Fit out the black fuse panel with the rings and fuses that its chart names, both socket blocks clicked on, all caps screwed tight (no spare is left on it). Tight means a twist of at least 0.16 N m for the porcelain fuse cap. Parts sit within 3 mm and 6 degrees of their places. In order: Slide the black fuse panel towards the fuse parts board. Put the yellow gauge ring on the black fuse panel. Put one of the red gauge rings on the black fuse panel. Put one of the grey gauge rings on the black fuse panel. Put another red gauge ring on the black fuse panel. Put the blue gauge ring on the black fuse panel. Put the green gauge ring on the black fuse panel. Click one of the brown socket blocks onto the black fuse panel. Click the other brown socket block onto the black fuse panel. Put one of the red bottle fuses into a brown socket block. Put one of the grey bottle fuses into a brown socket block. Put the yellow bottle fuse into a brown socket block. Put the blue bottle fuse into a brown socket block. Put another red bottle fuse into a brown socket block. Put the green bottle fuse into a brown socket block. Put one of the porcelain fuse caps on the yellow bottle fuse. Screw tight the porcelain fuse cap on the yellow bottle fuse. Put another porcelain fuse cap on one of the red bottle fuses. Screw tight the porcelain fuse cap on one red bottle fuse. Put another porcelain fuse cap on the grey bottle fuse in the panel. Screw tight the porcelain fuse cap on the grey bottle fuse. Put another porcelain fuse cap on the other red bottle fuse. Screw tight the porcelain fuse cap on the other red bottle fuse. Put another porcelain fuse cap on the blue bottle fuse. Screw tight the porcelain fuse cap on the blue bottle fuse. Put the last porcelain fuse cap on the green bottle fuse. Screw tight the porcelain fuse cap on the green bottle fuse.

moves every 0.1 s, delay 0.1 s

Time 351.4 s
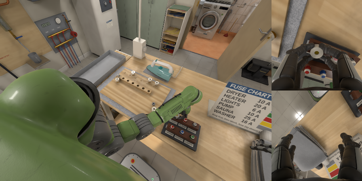C553 R650639257500600501469499595126t518426647i518574647m482574647r482426647e583601227 L573675330500600500597500477011t519513645i518486645m482487645r482514645e507625292 E537553

L499498500500544500500t499489495m500516493
L499498500500533500500t499490496i500518492m500514493
L500498500500519499500t497492496i501516493m501509495r501485493
Lt497495497i500515494r500488495
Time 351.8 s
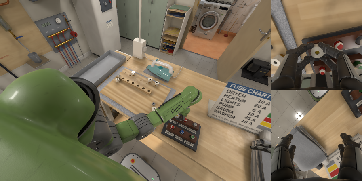C553 R650639257500600501469499595126t518426647i518574647m482574647r482426647e583601227 L573675329499600500571500429009t522510644i518485645m482492644r482512645e507623292 E537553

Lt496497498i500512495m500504497r500491496
Lt496499499i500511496m500502498r500493497
Lt497499500i500510497r500494498
Lt497504500i500504498m500496500r500500499
L500496500t497514502i500492500m500484502r500511501
Lt497521503i500485501m500476503r500518502
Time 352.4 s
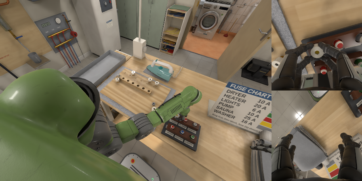C553 R650639257500600501469499595126t518426647i518574647m482574647r482426647e583601227 L573676330500600500569500428011t522511644i518484645m482492644r482514645e507623292 E537553

L500497500t498521503i500483502m500476503r500519502
Lt498511501i500489501r500511501
Lt499503500i500496500m500495500
hold
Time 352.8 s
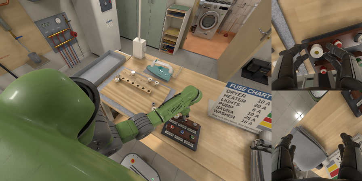C553 R650639257500600501469499595126t518426647i518574647m482574647r482426647e583601227 L573675330500600500568500427049t519533647i518468647m482467647r482532647e506623292 E537553

L498497500
L498488500
L496480500500497500500
L488479504500484500500
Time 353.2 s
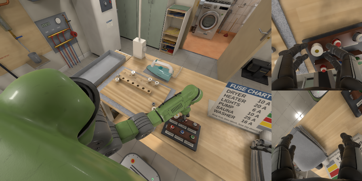C553 R650639257500600500469499595126t518426647i518574647m482574647r482426647e583601227 L573672330500600500568500427049t518533647i518468647m482467647r482532647e506622292 E537553

L478484507500469501500
L473489509500460501500
L473494509500457500500
L474497510500456500500
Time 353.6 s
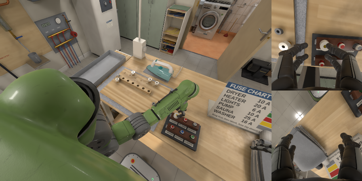C553 R650639257500600501469499595126t518426647i518574647m482574647r482426647e583601227 L565666333500600500593500463049t518533647i518468647m482467647r482532647e502622292 E537553

L474498509500456501500
L475499509500457501500
L476500509500457501500
L475500509499457501500e489502499
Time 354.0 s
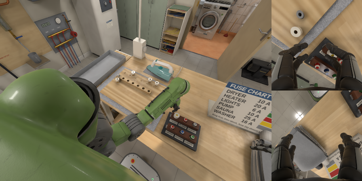C553 R650639257500600501469499595126t518426647i518574647m482574647r482426647e583601227 L555665336500600501597500524049t518532647i518468647m482467647r482532647e497625291 E537553

L475500508499457500500
L475502508500457500500
L475504509500457501500
L475505509500456501500
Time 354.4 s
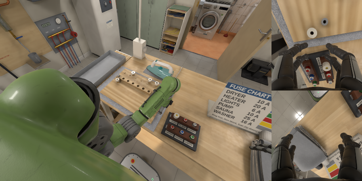C553 R650640257500600501469499595126t518426647i518574647m482574647r482426647e583602227 L545667340500600500565500576049t518532647i518468647m482467647r482532647e491628290 E537553

L475507509500457500500
L479513507500460500500
L484516506500465501500
L491512503500478501500
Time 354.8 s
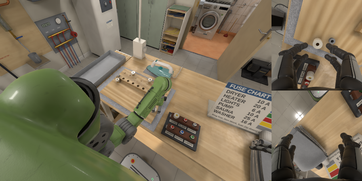C553 R650640257500600501469499595126t518426647i518574647m482574647r482426647e583602227 L536671343500600500511500599049t518532647i518468647m482467647r482532647e487633289 E537553

hold
L499500499500499500500
L499499499
L499501499t500496500i500503500m500503500r500497500
L500510500t500491500i500508500m500509500r500491500
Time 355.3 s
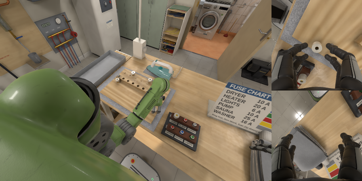C553 R650640257500600500469499595126t518426647i518574647m482574647r482426647e583602227 L535673344500600500498500600049t518532647i518468647m482467647r482532647e486635289 E537553

L501519500t500487500i500512500m500512500r500488500
L501519500t500487500i500512500m500512500r500488500
L500513500t500494500i500511500m500511500
L499506499t500495500i500505500m500506500r500494500
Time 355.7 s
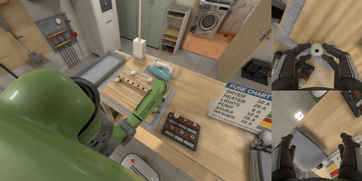C553 R650640257500600500469499595126t518426647i518574647m482574647r482426647e583602227 L535679344500600500498500600025t518519647i518478647m482478647r482521647e486637289 E537553

Lt500497499i500502499m500502499r500497499
Lt500493497i500507497m500507497r500492497
Lt500490496i500513495m500513495r500487495
Li500512496r500490496
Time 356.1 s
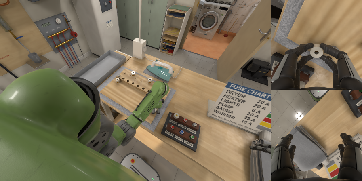C553 R650640257500600501469499595126t518426647i518574647m482574647r482426647e583602227 L535681344500600500498500600015t519515646i518484646m482483646r482516646e486638288 E537553

L499497500i500511496m500512495r500490496
L500488500500497500500
L501478499500491500500i500510496
L508470496500478500500m500511496
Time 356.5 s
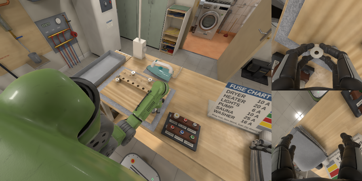C553 R650640257500600500469500595126t518426647i518574647m482574647r482426647e583602227 L535679344500600500497500600012t519514646i518486645m482485646r482514645e486637289 E537553

L516468492500466500500
L525472488500460500500t499490496i500512495m500513495r500488495
L530479486500458500500t499489495i500513494m500514494r500487494
L532486485499458500500r500487495
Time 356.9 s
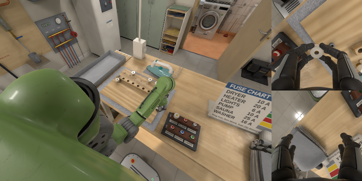C553 R650640257500600500469500595126t518426647i518574647m482574647r482426647e583602227 L542667341500600500456500590012t519514646i518486645m482485646r482514645e490632291 E537553

L532490485499458500500r500487495
L532494485500458499500t500489496i500514494m500516494r500485494
L531497485500458499500t500488495i500515494m500516493r500485493
L531498485500458499500
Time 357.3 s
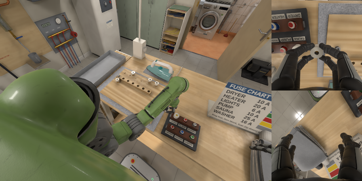C553 R650640257500600500469500595126t518426647i518574647m482574647r482426647e583602227 L555663335499600500413499550011t519513646i518486645m482485645r482513645e498628292 E537553

L532498485500457500500r500485494
L533499485500457499500t499490496i500514494m500515494r500486494
L533500484500457499500
L534502484500458499500t499491496i500513495m500514495r500487495
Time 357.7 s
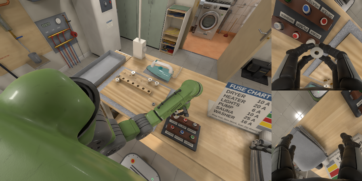C553 R650640257500600500469500595126t518426647i518574647m482574647r482426647e583602227 L569663330499600500400499492010t519513646i518486645m482486645r482513645e508628293 E537553

L534503484500459499500
L530506486500464499500i500512495m500513495r500488495
L523509489500471499500
L512507494500482499500
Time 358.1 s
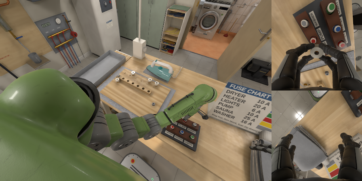C553 R649640257500600500469500595126t518426647i518574647m482574647r482426647e582602227 L583665323499600500420499440010t519513646i518486645m482485646r482513645e517627293 E537553

L502502498
hold
hold
hold
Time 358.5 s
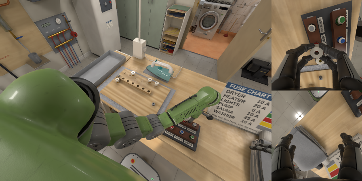C553 R649640257500600501469499595126t518426647i518574647m482574647r482426647e582602227 L587667322499600500431499428010t519513646i518486645m482485646r482513645e519626292 E537553

hold
L499504500
L499509500
L499511500
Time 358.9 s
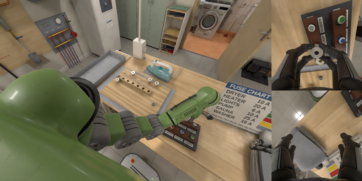C553 R649640257500600501469499595126t518426647i518574647m482574647r482426647e583602227 L587667322500600500431500428010t519513646i518486645m482485646r482513645e519626292 E537553

L499510500
L499508500
L498504500
L498501500
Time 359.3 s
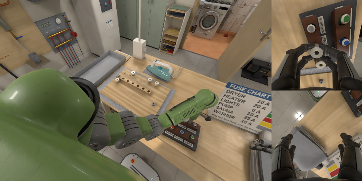C553 R649640257500600501469499595126t518426647i518574647m482574647r482426647e583602227 L587672322499600500431499428010t519513646i518486645m482485646r482513645e518627292 E537553

L498501500
L499502500
L499502500
L499501500
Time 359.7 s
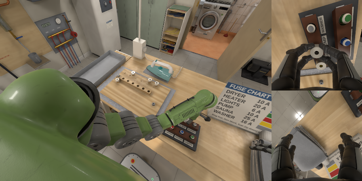C553 R649640257500600501469499595126t518426647i518574647m482574647r482426647e583602227 L587673322500600500431500428010t519513646i518487645m482486645r482514645e518627292 E537553

hold
hold
L499501500500522500500
L499501500500544500500
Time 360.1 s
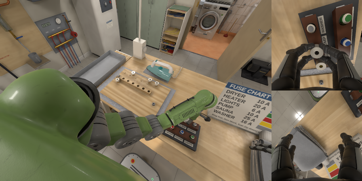C553 R650640257500600501469499595126t518426647i518574647m482574647r482426647e583602227 L587673322500600500431500428010t519513646i518487645m482486645r482514645e519627292 E537553

L499501500500555499500
L498501500500557499500t499490496i500513495m500514494r500486494
L498501500500557500500
L499501500500557500500
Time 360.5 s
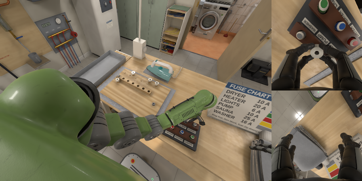C553 R650640257500600501469499595126t518426647i518574647m482574647r482426647e583602227 L587673322501600500401501488010t519513646i518487645m482486645r482514645e518627292 E537553

L499501500500557500500
L498501500500557500500
L499501500500557500500
L499501500500557500500
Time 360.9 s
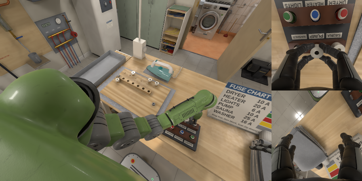C553 R650640257500600501469499595126t518426647i518574647m482574647r482426647e583602227 L587674322500600500422500562010t519513646i518487645m482486645r482514645e518627292 E537553

L499501500500557499500
L499501500500557499500
L499501500500557500500
L499501500501557500500
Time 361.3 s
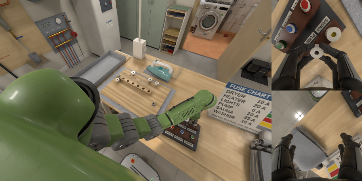C553 R650640257500600501469499595126t518426647i518574647m482574647r482426647e583602227 L587674322500600500490501599010t519513646i518487645m482486645r482514645e518627292 E537553

L499501500500557500500
L499501500500557500500
L499501500500556500500
L499501500500556499500
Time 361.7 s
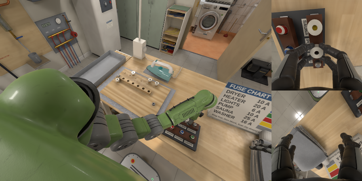C553 R650640257500600501469499595126t518426647i518574647m482574647r482426647e583602227 L587674322500600500564500577010t519512646i518487645m482486645r482513645e518626292 E537553

L499501500500557499500e499501500
L498501500500557500500
L499501500500557500500t499491496i500512495m500513495r500488495
L499501500500557500500
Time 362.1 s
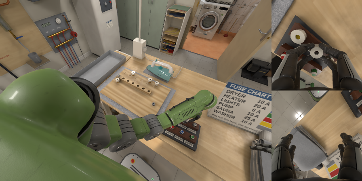C553 R650639257500600501469499595126t518426647i518574647m482574647r482426647e583602227 L587673322500600500600500509010t519512646i518487645m482486645r482513645e518625292 E537553

L498501500500557499500
L498501500500557499500
L499501500500557500500i500514494m500515494r500487494
L499501500500557500500
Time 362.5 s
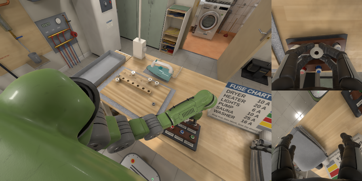C553 R650639257500600501469499595126t518426647i518574647m482574647r482426647e583602227 L587674322500600500576500434010t519512645i518486645m482485645r482513645e517624292 E537553

L499501500500557500500
L499501500500553500500
L499501500500535500500
Lt499490496i500514494m500515494r500485494
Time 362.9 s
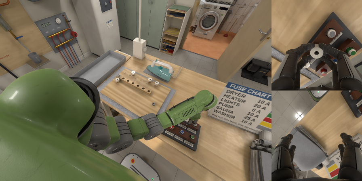C553 R650639257500600501469499595126t518426647i518574647m482574647r482426647e583602227 L587674322500600500508500400010t519512645i518487645m482486645r482513645e517622291 E537553

Lm500516494
hold
Lm500515494
L499500500t499495497i500508496m500509496r500491496
Lt499505500i500497500m500498500r500502500
Lt499511501i500490502m500491501r500510502
Lt499511501i500489502m500490502r500511502
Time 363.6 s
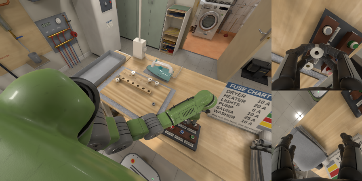C553 R650639257500600501469499595126t518426647i518574647m482574647r482426647e583602227 L587674322500600500495500400012t519514645i518486645m482485645r482515645e517622291 E537553

Lt500509501i500490502m500490502r500511502
L498498500500496500500t500503501i500496501m500496501r500504501
L498498500500477500500i500499500m500499500
L498499500500456500500t500499500r500499500
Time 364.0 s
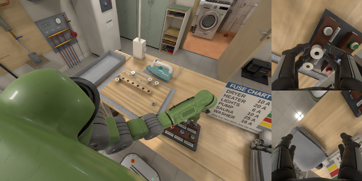C553 R649640257500600501469499595126t518426647i518574647m482574647r482426647e583602227 L587674322500600500497500400035t518526647i518475647m482475647r482526647e517622291 E537553

L498499500500444500500
L498500500500442500500
L499499500500441500500
L499499499500441500500
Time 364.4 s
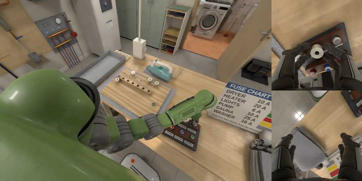C553 R649639257500600501469499595126t518426647i518574647m482574647r482426647e583602227 L587674322500600500562500422033t518525647i518475647m482475647r482525647e517623291 E537553

L499499499500440500500
L498500499500441500500
L498499500500441500500
L498499500500441500500
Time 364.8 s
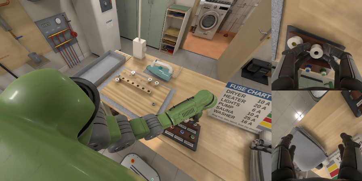C553 R649640257500600501469499595126t518426647i518574647m482574647r482426647e583602227 L587674322500600500600500494033t518525647i518475647m482475647r482525647e517624291 E537553

L498500500500441500500
L499499500500441500500
L499499500500441501500
L499499500500441501500
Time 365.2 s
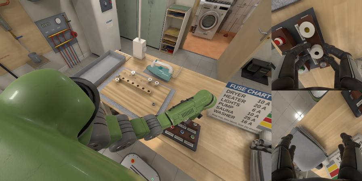C553 R649640257500600501469499595126t518426647i518574647m482574647r482426647e583602227 L587674322500600500571500570033t518525647i518475647m482475647r482525647e517626291 E537553

L498500499500442500500
L498499499500441500500
L499499500500441500500
L499499500500441500500
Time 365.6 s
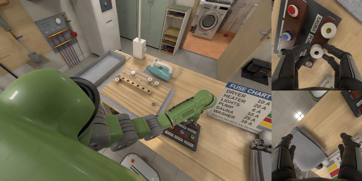C553 R649640257500600501469499595126t518426647i518574647m482574647r482426647e583602227 L587674322500600500496500600033t518525647i518475647m482475647r482525647e517626291 E537553

L498499500500441500500
L498499500500441500500
L499499500500441500500
L499499500500441500500
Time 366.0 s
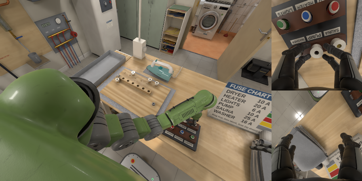C553 R649640257500600501469499595126t518426647i518574647m482574647r482426647e583602227 L587674322500600500423500564033t518525647i518475647m482475647r482525647e518627292 E537553

L498499499500441500500
L498500499500441500500
L499499500500442500500
L499499500500441500500
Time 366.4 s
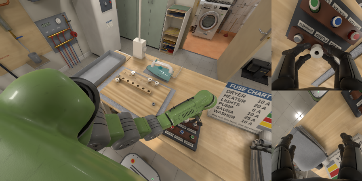C553 R649640257500600501469499595126t518426647i518574647m482574647r482426647e583602227 L587674322500600500401500485033t518525647i518475647m482475647r482525647e518627292 E537553

L498499500500441500500
L498500499500445500500
L498499500500464499500
hold
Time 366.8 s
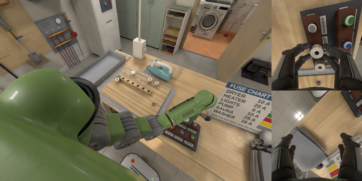C553 R649640257500600501469499595126t518426647i518574647m482574647r482426647e583602227 L587674322499600500443500418033t518525647i518475647m482475647r482525647e518627292 E537553

L498499500500498500500
hold
L499499499500500500500
hold
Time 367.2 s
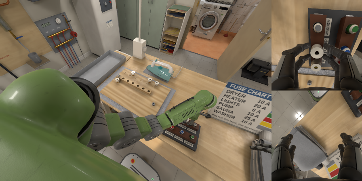C553 R649639257500600501469499595126t518426647i518574647m482574647r482426647e583602227 L587674322500600500454500411033t518525647i518475647m482475647r482525647e518627292 E537553

hold
L498498500t500497500i500503500m500503500r500496500
Lt500491500i500508500m500505500r500494500
Lt500495500i500505500m500505500r500494500
L498499500t500495500i500505500m500505500r500494500
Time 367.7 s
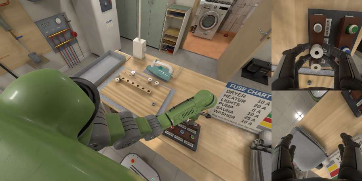C553 R649640257500600501469499595126t518426647i518574647m482574647r482426647e583602227 L587674322500600500454500411027t518521647i518478647m482477647r482522647e518627292 E537553

Lt500496500i500505500m500505500r500494500
Lt500499500i500501500m500502500r500498500
Lt500495497i500507497m500507497r500492496
L498499500500504500500t500491496i500512495m500512495r500487494
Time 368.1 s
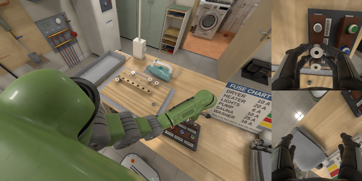C553 R649640257500600501469499595126t518426647i518574647m482574647r482426647e583602227 L587673322500600500454500411018t518517647i518483647m482482647r482517647e518627292 E537553

L498499500500523500500t500493497i500510496m500510496r500490496
L499499500500544499500t500492497i500512495m500510496r500489496
L499498500500556499500i500512495m500511495r500488495
L498498500500559500500t500491496i500514494m500513494r500486494
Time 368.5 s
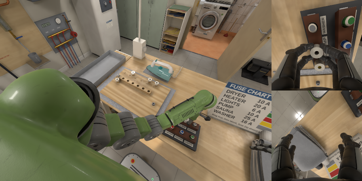C553 R649640257500600500469499595126t518426647i518574647m482574647r482426647e582602227 L587674322500600500429500429014t519515646i518485645m482485645r482514646e517627291 E537553

L499498500500559500500t499489496i500516494m500515494r500484493
L499498500500560499500i500517493r500484493
L498498500500559499500t499489496i500516493m500515494
L498498500500559500500
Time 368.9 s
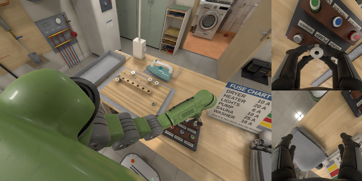C553 R649640257500600501469499595126t518426647i518574647m482574647r482426647e582602227 L587674322500600500400500505012t519514646i518486645m482487645r482513645e517627292 E537553

L499498500500559500500r500484493
L498498500500559499500
L498498500500559499500
L498498500501559500500
